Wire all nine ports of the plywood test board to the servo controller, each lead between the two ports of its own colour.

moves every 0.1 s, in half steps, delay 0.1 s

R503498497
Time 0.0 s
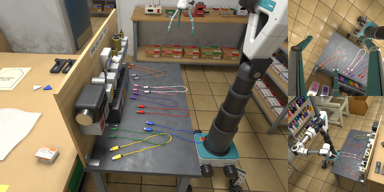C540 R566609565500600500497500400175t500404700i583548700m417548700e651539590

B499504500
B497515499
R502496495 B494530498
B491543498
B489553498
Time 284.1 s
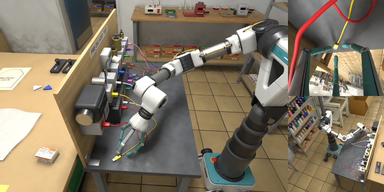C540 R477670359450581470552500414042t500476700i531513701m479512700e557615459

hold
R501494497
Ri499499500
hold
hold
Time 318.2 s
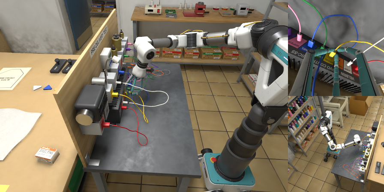C540 R484669460469595502495501400014t500488700i509505699m486510700e577606512

Ri496498500
Ri496498500m500499500
Ri495498500
Ri499499500
Rt500506498i494496497m507495498
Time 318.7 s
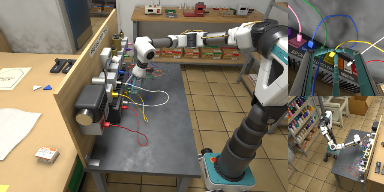C540 R484669460469595502494501400011t500486700i504503700m486509700e577606512

Rt500511496i489493494m512492495
Rt500511496i488492494m513492495
Rt500508497i494495497m506494497
Rt500507498i496495498m505495498
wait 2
R495496498
R488496497
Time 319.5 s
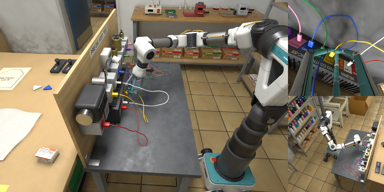C540 R484669460469595502494501400005t500488699i499502698m491508698e577606512

R481496497
R477494497t500509498i494495497m505494498
R472492497t500510497i492494496m506493497
R470492496t500511496i491493495m507493496
R472492495t500513496i489493495m508492496
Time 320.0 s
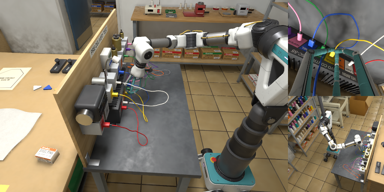C540 R482669460471596503494501400003t500487699i499501698m494507698e575606510

Rt500514495i488492494m509491495
Rt500515495i487491493m508490495
Rt500516495i486490493m508490496
Rt500517494i484490492m510489495
Rt500518494i483489491m511488494
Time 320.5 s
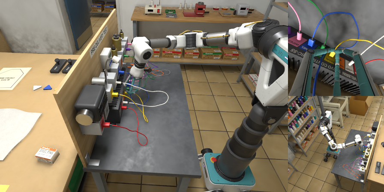C540 R481669460472596503493501400001t500488699i499501698m498507696e574606509

Rt500519493i482488490m511488493
R479490496t500520493i480487489m513487493
R486492498t500521492i479487488m514486492
R497494497m514485492
R505494498t500521492
R514496498
R517498499
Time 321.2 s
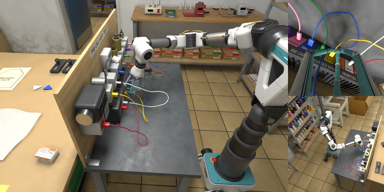C540 R482669460470595503494501400001t500489698i499501698m498508697e575606510

Rt500518494i482488490m512486493
Rt500519493i480487488m515484491
Rt500519493i480486488
hold
R504496498500500500500
hold
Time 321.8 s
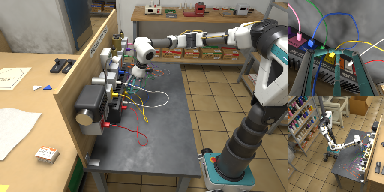C540 R482669460469595502495501400002t500490698i497501698m497509697e577606512

hold
hold
Rt500519493
hold
R504496498
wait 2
Rt500518494i482487489m515485492
Rt500510497i493493495m507490496
Rt500499500i509502500m495497501
Rt500494501i516507501m490500502
Rt500493501i518507502m490500502
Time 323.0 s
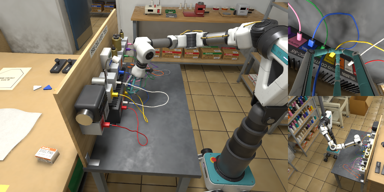C540 R482669460469595502495501400003t500489698i499502698m496510698e577606512

R501498497i510505502m492499501
R505492498t500499501i502501501
R518476496m498498500
R535456495502500499500t500499500i501501500m498500500
R553444496
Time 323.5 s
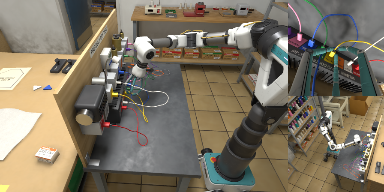C540 R483668460469595502495501400021t500483700i515508700m485508699e577606512

R568440500500498500500
R583446509500496500500
R592454524500496500500
R599466543500496500500
R601476562500494500500
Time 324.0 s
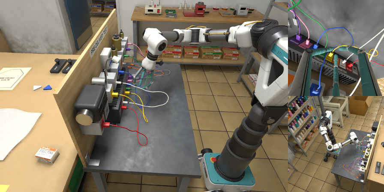C540 R498656462468595502496501400024t500482699i516509700m484509699e585602521

R600482575500494500500
R599486583499494498500
R594488587500494500500
R588492592500494500500
R576498595500494500500
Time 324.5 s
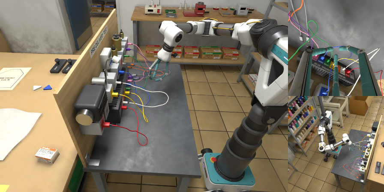C540 R520653479468595501500501400024t500482699i516509700m484509699e609594538

R560504598500494500500
R545512600500494500500
R533516602
R524520601500496500500
R518522602500494500500
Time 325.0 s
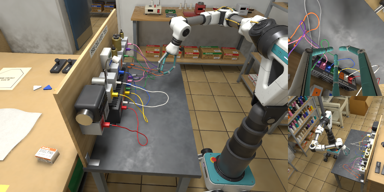C540 R533655501467594499505501400024t500482699i516509700m484509699e634579546

R516524603
R515522596499496503500
R512518580499496503500
R509512558
R505506531
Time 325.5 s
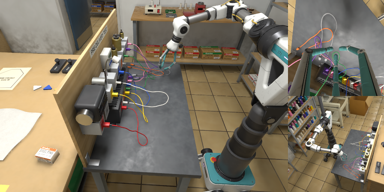C540 R536660523467594497509500400024t500482699i516509700m484509699e644569546

hold
hold
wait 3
R500496496
hold
hold
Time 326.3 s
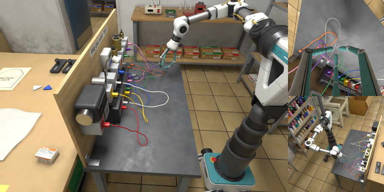C540 R537661527466594497509500400024t500482699i516509700m484509699e646568546

hold
R490510492501496497500t500501500i498499500m501500500
R475526489501490493500t500505499i493496498m506497498
R461540487502486490500t500502500i498499500m502499500
R455548487501484488500t500503499i496498499m504498499
R457548487501486488500t500498501i503502501m498501501
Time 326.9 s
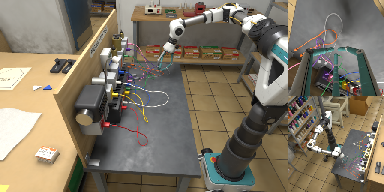C540 R532666526471595496515500401017t500485699i512507699m487507699e640575546

R462546489502488490500
R472542491m498501501
R480538494e473526493
R485534496
R487528499
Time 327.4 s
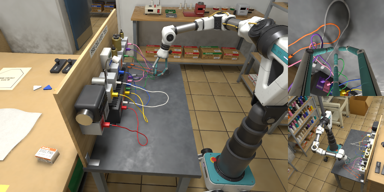C540 R525677524476597494522500402020t500483700i514508700m486508699e629587544

R493520499
hold
Ri501500501
Rt500504500i500499501m503499500
Rt500506500i498498501m504498500
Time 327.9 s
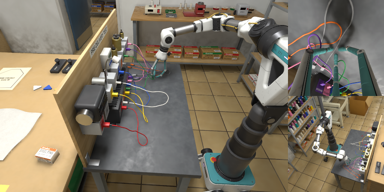C540 R523680524476597495522500402019t500484700i513508699m486508700e626589544

Rt500506500i498498501m504498500
Rt500506500i498498501m504497500
Rt500506500i498498501m504497500
Rt500506500i498498501m504497500
Rt500506500i498498501m505498500
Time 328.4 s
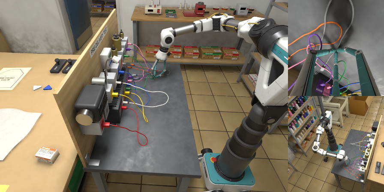C540 R523680524476597495522500402003t500494700i507505699m492504700e626589544

Rt500507500i497498501m505498500
Ri496497500m506497499
Ri495496500m507496499
Rt500505498i494495499
Rm508495498
Ri493495499
Rt500511496i491494496m511494495
Rt500516494i485491493m517490492
Rt500520492i480488490m522487489
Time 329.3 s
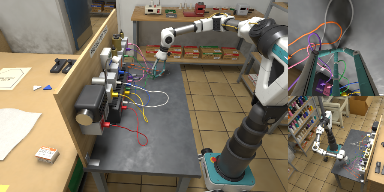C540 R523680524476597495522500402000t500496701i505504701m494503702e626589544

Rt500519492i481487490
hold
hold
R522502495
R542502490
R560502486502502499500
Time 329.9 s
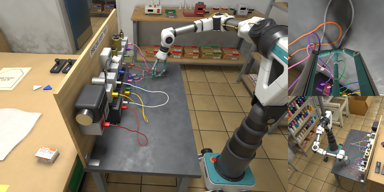C540 R524680524475597495522500402000t500497701i502505700m495503701e627588544

R570500484
R571500481499504498500
R569500478
R566500472499504498500
R567500468499504498500
